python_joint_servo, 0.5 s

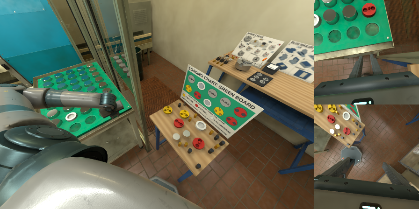R joints 130 75 -95 139 -57 104 -113, 333 -359 485, 0 0 -100, 0 -100 0, 128. L joints 29 78 -62 132 41 -84 119, 393 488 115, 18 31 -93, 87 -49 0, 29. Torso joints 942. Base. Head 25 50. Camera 123 33 763, 58 27 -77, 42 -91 0
right.servo_j([2.277, 1.316, -1.664, 2.421, -1.002, 1.813, -1.973])
right.gripper.move(0.128)
left.servo_j([0.503, 1.370, -1.075, 2.307, 0.714, -1.460, 2.080])
left.gripper.move(0.029)
torso.move(0.942)
base.move(0.000, 0.000, 0.000)
head.move(0.437, 0.871)

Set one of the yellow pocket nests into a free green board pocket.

right.servo_j([2.276, 1.318, -1.664, 2.423, -1.003, 1.812, -1.973])
left.servo_j([0.630, 1.012, -1.145, 2.356, 0.581, -1.759, 1.946])
